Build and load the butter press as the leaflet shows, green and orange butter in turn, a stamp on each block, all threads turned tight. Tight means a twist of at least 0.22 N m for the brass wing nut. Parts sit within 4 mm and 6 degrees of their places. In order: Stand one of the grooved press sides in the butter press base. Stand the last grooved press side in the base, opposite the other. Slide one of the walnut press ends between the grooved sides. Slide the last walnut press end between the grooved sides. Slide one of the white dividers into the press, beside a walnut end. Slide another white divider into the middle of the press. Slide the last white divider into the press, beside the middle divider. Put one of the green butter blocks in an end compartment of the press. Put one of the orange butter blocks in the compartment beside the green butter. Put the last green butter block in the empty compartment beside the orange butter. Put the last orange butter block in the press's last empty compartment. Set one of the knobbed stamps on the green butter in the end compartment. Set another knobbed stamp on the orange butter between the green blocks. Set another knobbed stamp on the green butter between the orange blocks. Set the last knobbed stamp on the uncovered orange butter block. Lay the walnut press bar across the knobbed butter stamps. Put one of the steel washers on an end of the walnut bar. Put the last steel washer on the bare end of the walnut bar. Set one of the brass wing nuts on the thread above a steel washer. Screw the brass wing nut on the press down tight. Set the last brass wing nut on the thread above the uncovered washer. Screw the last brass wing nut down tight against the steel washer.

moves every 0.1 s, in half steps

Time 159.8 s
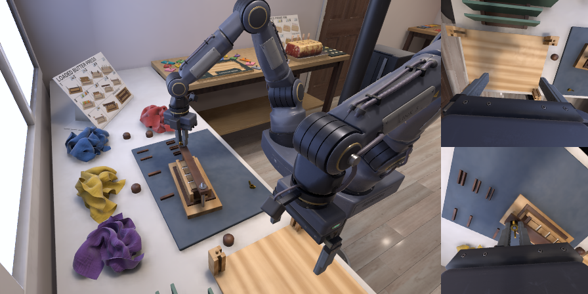C535 R469640456500600500589500454018e527531472 L539609329500600500453500588110e605527365

R501500502500506500500
R501500502
hold
hold
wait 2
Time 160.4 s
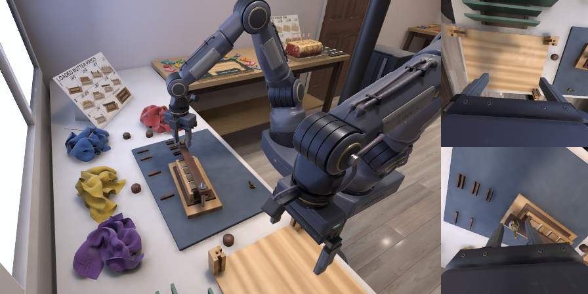C535 R469640456500600500587500451046e527531471 L539609329500600500453500588110e605527365

R527490517500494500500
R553482527500488500500
R556484513500486502500
R546492488500486500500
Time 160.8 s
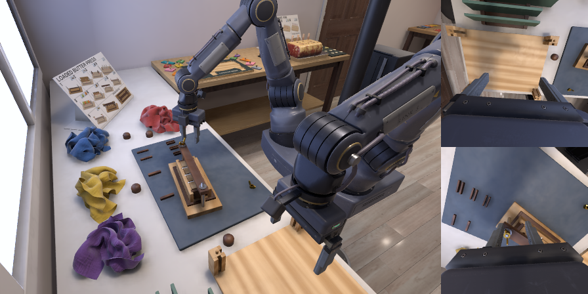C535 R477638459500600500590500457046e533527476 L539609329500600500453500588110e605527365

R529498464500484498500
R508498448500484500500
R485500451500486500500
R466500463500486500500
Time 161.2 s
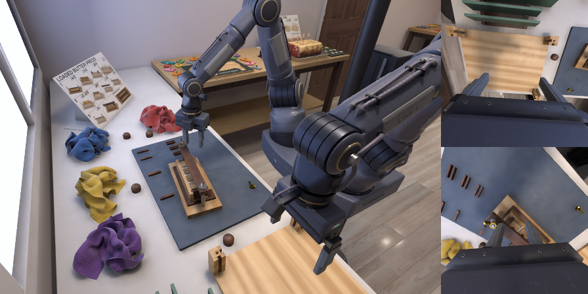C535 R479638450500600500595500468046e534527472 L539609329500600500453500588110e605527365

R456500494500486500500
R458498521498484500500
R470498546498484501500
R492498562500486502500
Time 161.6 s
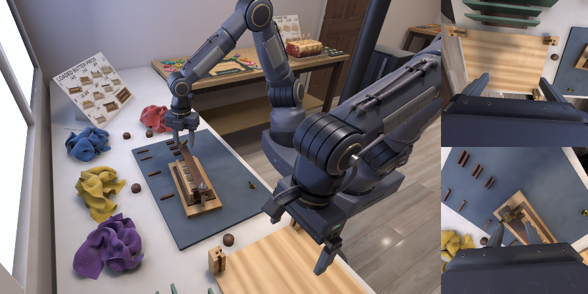C535 R471638452500600500598500479045e529530473 L539609329500600500453500588110e605527365

R519500560500486500500
R538500548500486500500
R547500517500486500500
R547498491502486500500
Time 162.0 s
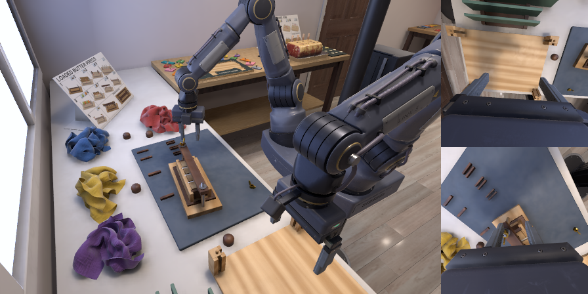C535 R477638461500600500599500490046e532527481 L539609329500600500453500588110e605527365

R533498465502486500500
R514500450500486500500
R487500450500486500500
R468500460500484500500
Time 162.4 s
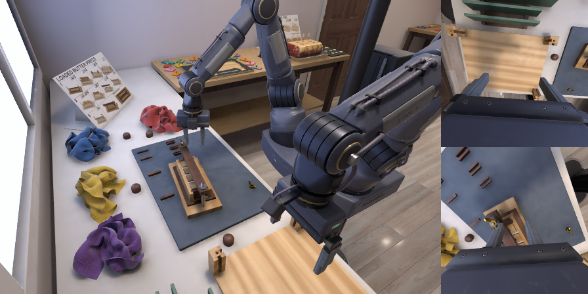C535 R480638452500600501600500500045e533527477 L539609329500600500453500588110e605527365

R457500492498484500500
R454498520498486500500
R467498546500486500500
R488500561500486500500
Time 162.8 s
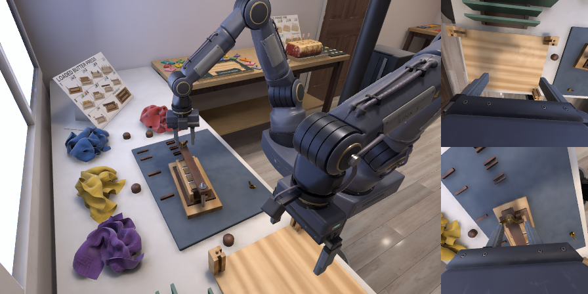C535 R471638454501600501599499512045e528530477 L539609329500600500453500588110e605527365

R510500560500486502500
R532500549500486502500
R547498519500486500500
R549498491500486498500
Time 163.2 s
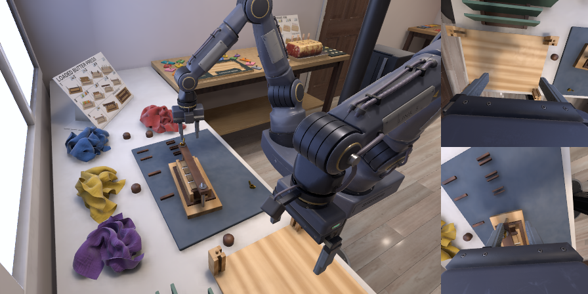C535 R476638463500600500597501523046e531527485 L539609329500600500453500588110e605527365

R537498464500486498500
R519500447500484500500
R494500449500484500500
R470498462500486500500
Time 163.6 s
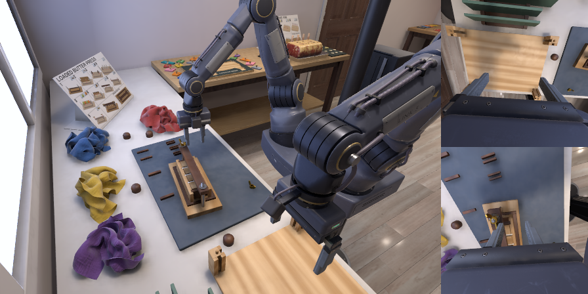C535 R480638454500600500594500534045e532527481 L539609329500600500453500588110e605527365

R455498491500486500500
R450500519498484500500
R461500544498486501500
R480500559500486502500
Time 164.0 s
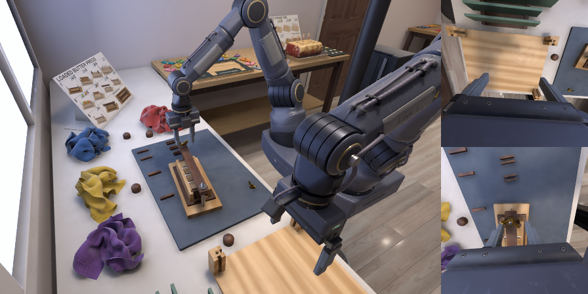C535 R471638457500600500590500544046e526530481 L539609329500600500453500588110e605527365

R505498559500486502500
R529498544500486500500
R545500517502486500500
R551500492502486500500
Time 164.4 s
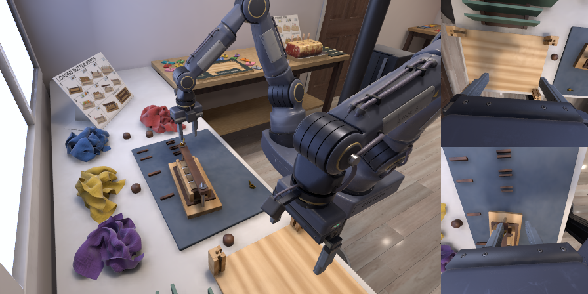C535 R475638465499600500584500554046e529527487 L539609329500600500453500588110e605527365

R541500467500486498500
R522500452500486498500
R497500452500484500500
R471498464500484500500
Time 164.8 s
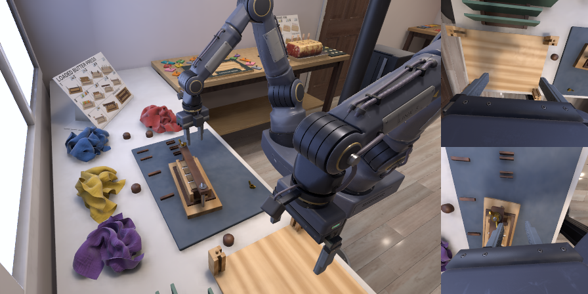C535 R479639457500600501578500563045e530527484 L539609329500600500453500588110e605527365

R453498489498486500500
R447498508498486500500
R462500512
R483500502500498502500
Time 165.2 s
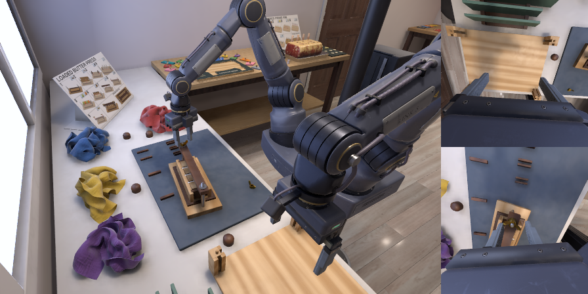C535 R470639456500600500572499569046e525531483 L539609329500600500453500588110e605527365

hold
hold
R502498500
hold
R502500500
